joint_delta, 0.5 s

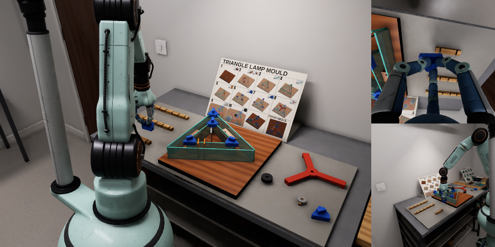R joints -36 11 121 -6 41 -28, 311 235 140, 1 1 -100, 36 93 2, 11, tips 0 -13 146, 11 7 147, -12 7 146. Torso joints 291. Base. Camera -403 -551 756, 66 54 -52, 61 -79 -5

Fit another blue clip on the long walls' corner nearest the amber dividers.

R662396642516456129489t500505498i494497497m506495497 B500500500
